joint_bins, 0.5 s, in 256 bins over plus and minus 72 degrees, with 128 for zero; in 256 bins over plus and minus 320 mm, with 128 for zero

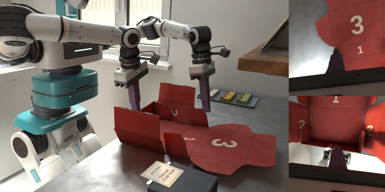R joints 112 34 -107 100 -68 72 -116, 455 -85 87, 1 21 -98, -3 -98 -21, 0. L joints 105 -1 -118 37 -64 77 -148, 659 65 88, 19 -1 -98, -4 -100 0, 0. Torso joints 302. Base. Camera 877 -794 404, -46 83 -30, 87 49 3

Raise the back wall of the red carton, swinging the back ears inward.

128 128 128 127 128 128 128 0 145 146 122 183 122 109 159 0 128 128 128 128
